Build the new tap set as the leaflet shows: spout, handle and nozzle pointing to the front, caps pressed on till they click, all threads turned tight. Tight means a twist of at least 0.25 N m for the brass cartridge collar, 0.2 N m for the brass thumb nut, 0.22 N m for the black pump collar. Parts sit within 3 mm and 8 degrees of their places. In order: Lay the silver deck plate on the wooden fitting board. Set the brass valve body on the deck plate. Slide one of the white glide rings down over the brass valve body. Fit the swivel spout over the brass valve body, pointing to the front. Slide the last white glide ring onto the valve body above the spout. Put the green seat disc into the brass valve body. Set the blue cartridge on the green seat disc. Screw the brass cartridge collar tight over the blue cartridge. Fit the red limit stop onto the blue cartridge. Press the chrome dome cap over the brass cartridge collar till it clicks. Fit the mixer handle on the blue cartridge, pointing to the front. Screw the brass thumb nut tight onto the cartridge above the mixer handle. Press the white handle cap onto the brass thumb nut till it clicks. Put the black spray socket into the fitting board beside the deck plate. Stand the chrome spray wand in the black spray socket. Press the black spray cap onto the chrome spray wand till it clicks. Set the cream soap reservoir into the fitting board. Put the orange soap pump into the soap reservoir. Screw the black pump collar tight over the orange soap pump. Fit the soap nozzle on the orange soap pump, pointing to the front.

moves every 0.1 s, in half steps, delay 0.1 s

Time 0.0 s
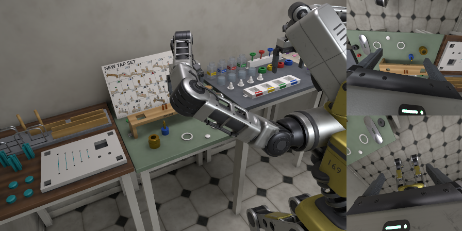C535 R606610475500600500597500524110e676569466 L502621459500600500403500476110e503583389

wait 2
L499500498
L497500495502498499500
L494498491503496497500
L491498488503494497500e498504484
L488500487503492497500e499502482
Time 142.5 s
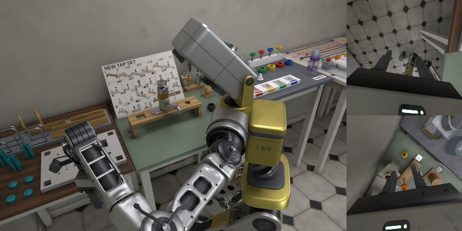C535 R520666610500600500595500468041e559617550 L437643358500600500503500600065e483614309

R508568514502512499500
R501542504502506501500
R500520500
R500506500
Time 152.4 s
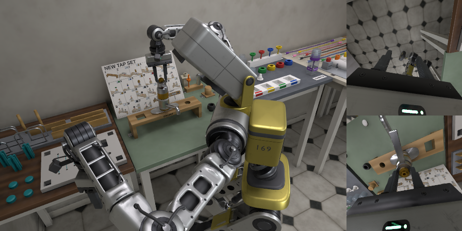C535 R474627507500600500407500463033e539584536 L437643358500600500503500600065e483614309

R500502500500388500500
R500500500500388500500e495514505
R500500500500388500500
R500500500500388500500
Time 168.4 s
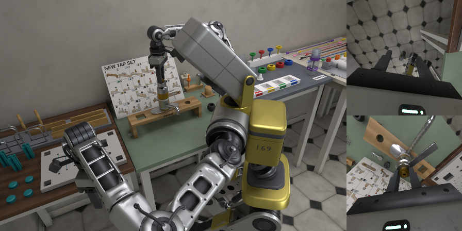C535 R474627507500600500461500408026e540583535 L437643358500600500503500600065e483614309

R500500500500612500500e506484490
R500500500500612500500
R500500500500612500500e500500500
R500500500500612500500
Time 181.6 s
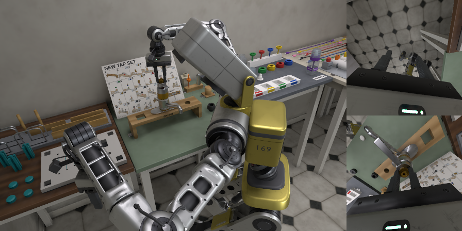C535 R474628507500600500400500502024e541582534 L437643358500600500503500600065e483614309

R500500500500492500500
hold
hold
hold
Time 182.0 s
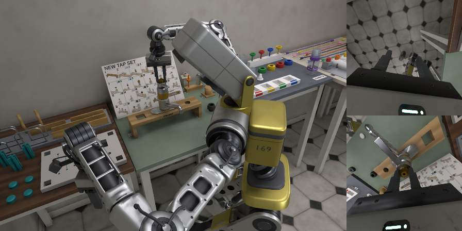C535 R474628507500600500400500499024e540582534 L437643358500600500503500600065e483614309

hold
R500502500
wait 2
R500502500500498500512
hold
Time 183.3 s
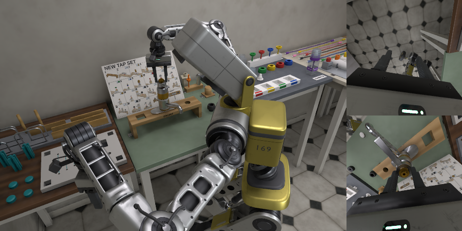C535 R474628507500600500400500497036e540582534 L437643358500600500503500600065e483614309

hold
R499508498
R499522498
R500534500
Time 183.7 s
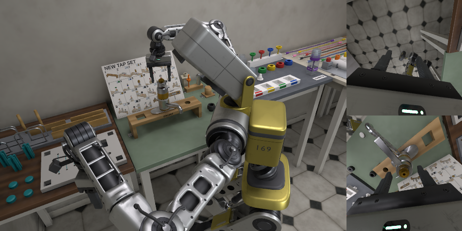C535 R474628507500600500400500497068e540582534 L437643358500600500503500600065e483614309

R500540500
R500544500
R500544500
R500540500
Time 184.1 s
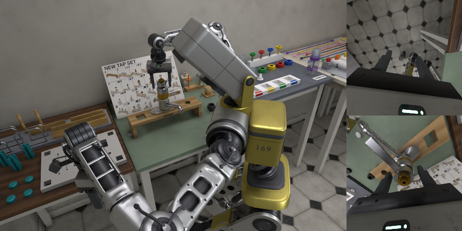C535 R474637507500600500400500497068e540585536 L437643358500600500503500600065e483614309

R502536499
R500526500
hold
R500502500
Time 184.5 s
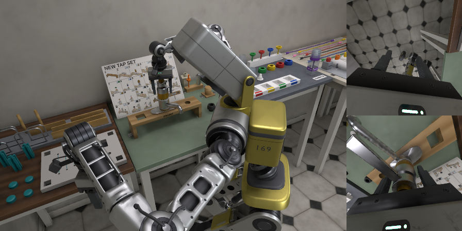C535 R474644507500600500400500497068e539588538 L437643358500600500503500600065e483614309

hold
hold
R500500500500500500475
hold
hold
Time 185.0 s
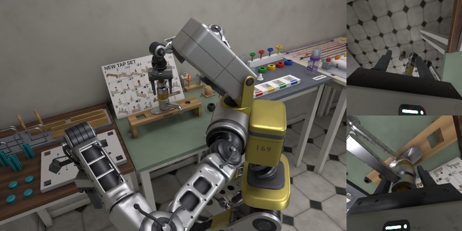C535 R474644507500600500400500497057e539588538 L437643358500600500503500600065e483614309

hold
R500500500500504500500
R500500500500510500500
R500500500500514500500
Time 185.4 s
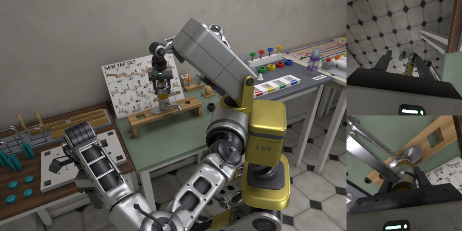C535 R474644507500600500400500499054e539588538 L437643358500600500503500600065e483614309

R500500500500516500500
R500500500500518500500
R500500500500520500500e499508504
R500500500500520500500
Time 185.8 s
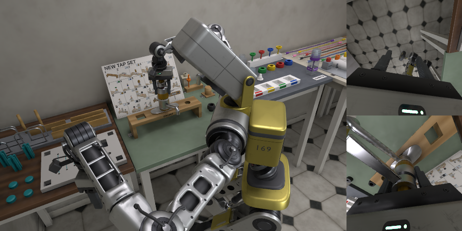C535 R474644507500600500401500511054e540587538 L437643358500600500503500600065e483614309

R498500501500516500500
R498500501500514500500
R498500501500512500500
R500500500500508500500
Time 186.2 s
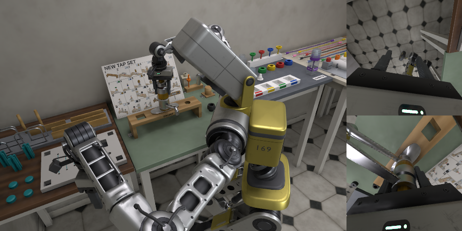C535 R474644507500600500402500521054e539588538 L437643358500600500503500600065e483614309

hold
hold
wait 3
R500500500500506500500
R500500500500510500500
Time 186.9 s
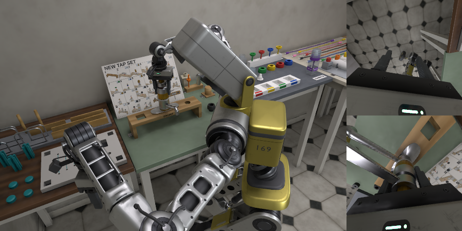C535 R474644507500600500403500524054e539588538 L437643358500600500503500600065e483614309

R500500500500514500500
R500500500500514500500
hold
hold
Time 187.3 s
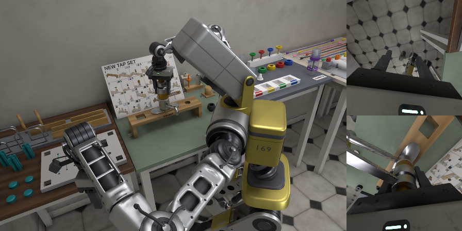C535 R474644507500600500405500530054e539588538 L437643358500600500503500600065e483614309

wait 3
R500500500500502500500
hold
hold
R500500500500508500500
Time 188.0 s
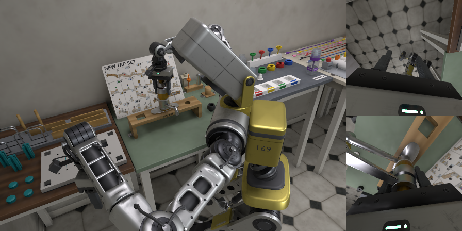C535 R474644507500600500405500532054e539588538 L437643358500600500503500600065e483614309

R500500500500514500500
R500500500500518500500
R500500500500518500500
R500500500500514500500
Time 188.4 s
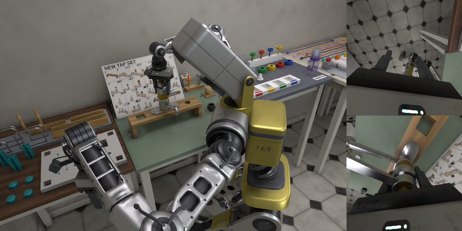C535 R474645507500600500408500540054e540587538 L437643358500600500503500600065e483614309

hold
hold
R500500500500500500500
R500500500500496500500
R500500500500490500500
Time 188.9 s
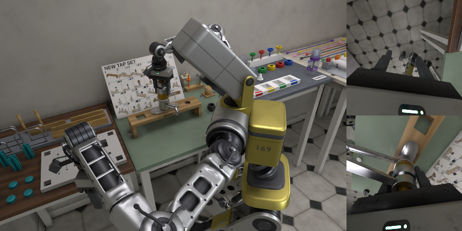C535 R474645507500600500410500543054e540587538 L437643358500600500503500600065e483614309

R500500500500486500500
R500500500500486500500
R500500500500488500500
hold
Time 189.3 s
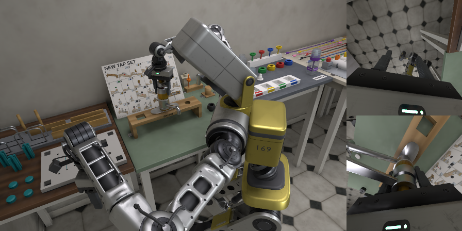C535 R474645507500600500407500536054e539588538 L437643358500600500503500600065e483614309

hold
hold
R500500500500498500500
R500500500500496500500
hold
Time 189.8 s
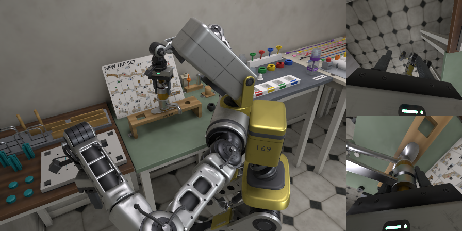C535 R474645507500600500405500533054e539588538 L437643358500600500503500600065e483614309

R500500500500498500511
hold
hold
hold
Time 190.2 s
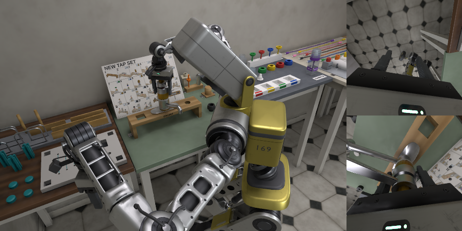C535 R474645507500600500405500531065e539588538 L437643358500600500503500600065e483614309

R500496500
R500480500
R500460500
R499446498
R500442500
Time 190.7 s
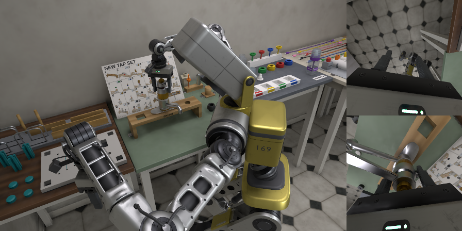C535 R474640507500600500405500531065e540587537 L437643358500600500503500600065e483614309

R500440500
R499440498
R505440486
R511446470e504470478
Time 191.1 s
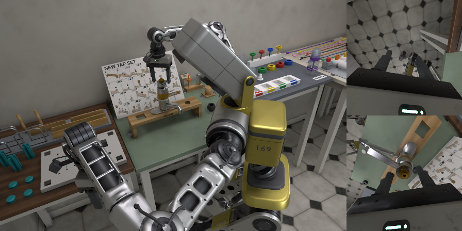C535 R474627507500600500405500531065e540583535 L437643358500600500503500600065e483614309

R522462444500502500500
R531478423
R528492428500502500500
R519500447
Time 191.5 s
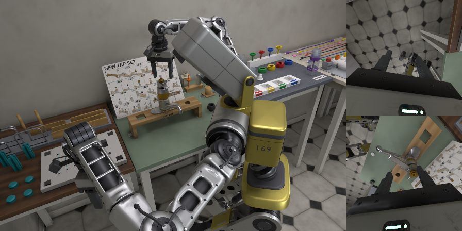C535 R479619496500600500405500532065e541577530 L437643358500600500503500600065e483614309

R509506473
R504508491
hold
hold
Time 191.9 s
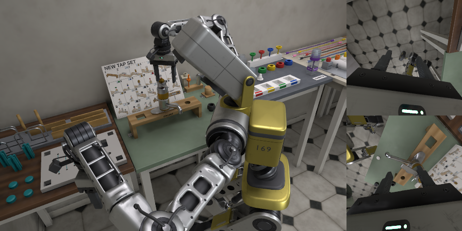C535 R481619488500600500405500532065e540575529 L437643358500600500503500600065e483614309

hold
B500500496
B500500483
B499500466
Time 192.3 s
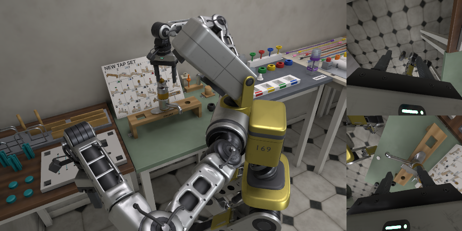C535 R482620489500600500406500533065e541575529 L436643359500600500504500600065e483614309

R501500502 L499500502 B499500450
R502500501 B499500439
L499500502 B499500434
R501500502 L501500502 B499500435
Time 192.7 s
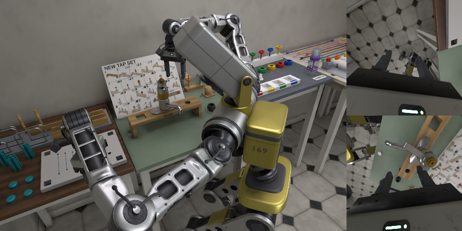C535 R494620499500600500412500547065e556575529 L429643378500600500520500598065e469614320

B499500441
R500500500 B499500453
B500500469
L499500498 B500500487
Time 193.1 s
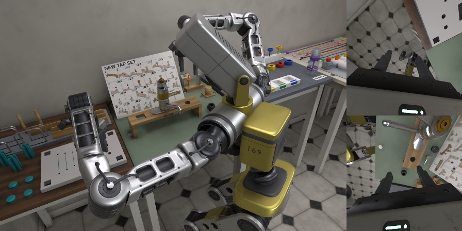C535 R508620508500600500421500561065e576576527 L424643398500600500535500594065e453614336

R498500499 L499500496
R498500499
hold
hold
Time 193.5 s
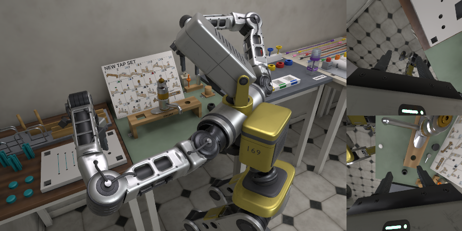C535 R509620508500600500421500562065e578575526 L424643399500600500536500593065e451614338

hold
hold
R514504515 L521502515500500500497
R532508533 L546506533500500500493
R551518552 L574514551
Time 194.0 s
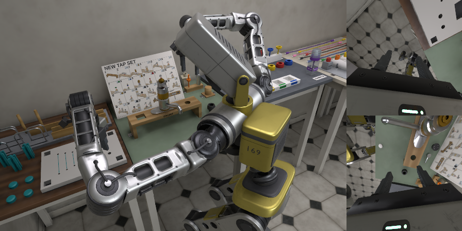C535 R510620509500600500421500562065e579576527 L425643400500600500536500593062e451614338

R563528564 L591520562500500500496
R567538573 L599524567
R568540575 L599526569500500500496e478468547
R570540574 L600528570e475462561
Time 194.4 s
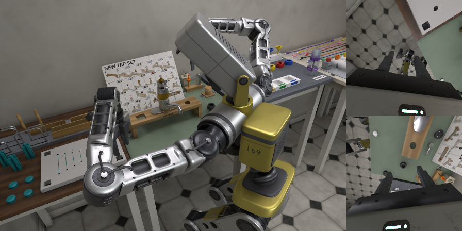C535 R522626522500600500421500562065e592586533 L443647413499600500536500593054e448611343

R571538572 L602528570501500498496e475460575
R573538569 L602528570e476460587
R569534562 L600526570501498498496
R554528548 L600526570
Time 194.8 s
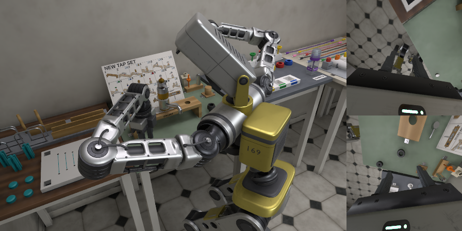C535 R537634537500600500421500562065e606601535 L465653427500600500536500593046e442603359

R538522533 L600526572500500500496
R519516518 L600528572e506464637
R506512507 L598528573e523468639
R500506500 L598528573e535478638
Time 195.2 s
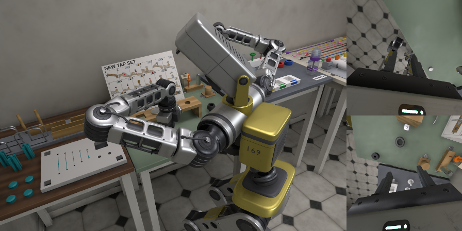C535 R546639545500600500421500562065e613611535 L486658442499600499536501593038e441595387

L598530573e547488634
L597536575e558498629
L595540576e566508621
L588552572e567520610
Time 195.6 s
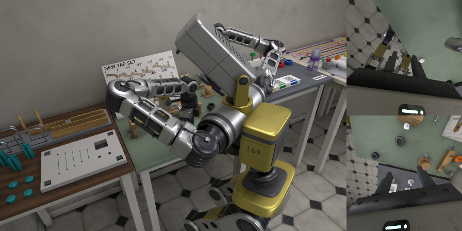C535 R546640545500600500421500562065e613611535 L507665457499600499536501593038e451592416

L578562566e565530596
L558564553e552532571
L537558536
L516540521
